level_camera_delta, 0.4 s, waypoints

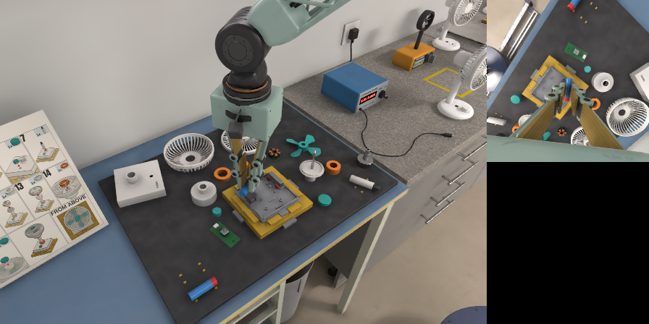R 0 587 553, 0 100 0, -91 0 42, 15. Camera 689, -1 69 72, 100 2 0

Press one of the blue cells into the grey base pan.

R522510533500552500493
